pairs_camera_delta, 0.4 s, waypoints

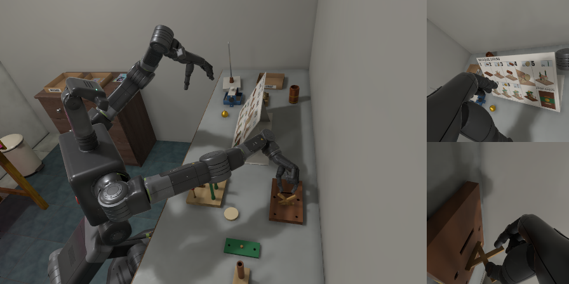R 291 186 1039, -14 96 -26, 96 6 -29, 15, tips 16 25 124, 16 68 126, 6 44 74, -10 41 66, -21 39 60. L -57 -239 1050, 11 75 66, -84 42 -34, 96, tips 15 12 123, 21 -106 124, 4 -106 125, -13 -107 122, -28 -104 102. Base. Camera 925, -12 -75 -66

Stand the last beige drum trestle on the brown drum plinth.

R: position x=-5 y=-9 z=-9 rotation rx=+11.9 ry=+0.8 rz=-1.4 grip=-2 thumb thumb_x=+0 thumb_y=+2 thumb_z=+0 index index_x=+0 index_y=-2 index_z=+0 middle middle_x=+0 middle_y=+0 middle_z=+0 ring ring_x=+0 ring_y=+0 ring_z=+0 little little_x=+0 little_y=+0 little_z=+1 | L: position x=+0 y=+0 z=+0 | base forward=+0 left=+0 turn_left=+0.0
